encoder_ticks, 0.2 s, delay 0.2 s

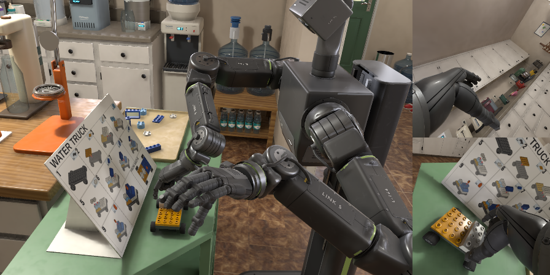R joints 97 -5 -109 95 59 -81 112, 459 127 67, 0 -1 -100, 100 -7 0, 49, tips 13 -3 104, 12 82 105, 5 37 62, -8 34 56, -18 33 50. L joints -35 62 55 139 1 -68 63, 420 519 337, 66 56 -50, -38 -32 -87, 81, tips 13 10 103, 18 -89 104, 3 -90 105, -11 -90 102, -24 -88 86. Torso joints 718. Base. Camera 410 932 690, -5 -88 -47, -100 3 4
3150,1988,802,3134,2718,1123,3327,49,13,-3,104,12,82,105,5,37,62,-8,34,56,-18,33,50,1655,2757,2673,3629,2056,1278,2765,81,13,10,103,18,-89,104,3,-90,105,-11,-90,102,-24,-88,86,718,0,0,2048

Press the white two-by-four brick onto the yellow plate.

3165,1988,805,3138,2730,1126,3327,46,13,1,104,12,78,105,5,37,62,-8,34,56,-17,33,49,1655,2758,2674,3629,2057,1278,2764,81,13,10,103,18,-89,104,3,-89,105,-11,-90,102,-24,-88,86,718,0,0,2048
